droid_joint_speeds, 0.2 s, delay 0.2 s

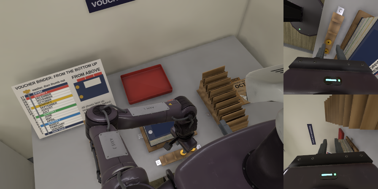R joints -36 33 -43 105 58 22 -69, 345 -201 137, 100 0 0, 0 -6 -100, 25. L joints 72 10 -108 96 -71 -20 101, 337 -14 77, 0 1 -100, 97 26 0, 36. Torso joints 830. Base. Camera 6 198 1034, 56 -12 -82, -33 -94 -9

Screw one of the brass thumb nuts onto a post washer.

[0.00, 0.00, 0.00, 0.00, 0.00, 0.00, 0.00, 0.77, -0.04, -0.03, -0.01, -0.06, 0.01, -0.01, 0.01, 0.67, 0.000, 0.000, 0.000, 0.00]
